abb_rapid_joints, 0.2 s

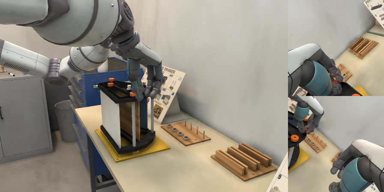R joints 139 71 -121 122 72 -53 42, 642 -304 324, 0 0 -100, 97 26 0, 20, tips 21 38 153, 33 78 154, 9 78 154. L joints 77 17 -54 103 30 -91 46, 743 -92 275, 7 -2 -100, -97 25 -7, 2, tips 21 -46 153, 34 -66 155, 9 -70 154. Torso joints 510. Base. Camera 330 -981 547, 40 87 -30, 91 -42 -1
T_ROB_R: MoveAbsJ [138.7,71.3,-120.9,122.0,72.3,-53.4,42.2], vmax, fine, tool0;
T_ROB_R: g_MoveTo 20.0;
T_ROB_R: Set_thumb [21.0,37.7,153.2];
T_ROB_R: Set_index [33.4,78.3,154.4];
T_ROB_R: Set_middle [8.7,78.0,154.2];
T_ROB_L: MoveAbsJ [76.9,16.8,-54.2,103.4,30.0,-91.5,46.1], vmax, fine, tool0;
T_ROB_L: g_MoveTo 1.9;
T_ROB_L: Set_thumb [21.1,-45.6,153.0];
T_ROB_L: Set_index [33.7,-66.0,154.6];
T_ROB_L: Set_middle [8.8,-69.8,153.6];
Set_torso [509.7];
Set_base [0.0,0.0,0.0];

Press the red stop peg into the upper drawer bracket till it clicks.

T_ROB_R: MoveAbsJ [138.7,71.2,-120.9,121.8,72.4,-53.4,42.0], vmax, fine, tool0;
T_ROB_R: g_MoveTo 19.9;
T_ROB_R: Set_thumb [20.9,37.8,153.2];
T_ROB_R: Set_index [33.5,77.7,154.5];
T_ROB_R: Set_middle [8.7,78.1,154.3];
T_ROB_L: MoveAbsJ [76.5,16.8,-54.5,103.0,29.7,-91.2,46.0], vmax, fine, tool0;
T_ROB_L: g_MoveTo 0.0;
T_ROB_L: Set_thumb [20.9,-52.5,151.1];
T_ROB_L: Set_index [32.9,-62.9,153.5];
T_ROB_L: Set_middle [8.3,-66.3,152.9];
Set_base [0.0,-0.1,0.0];
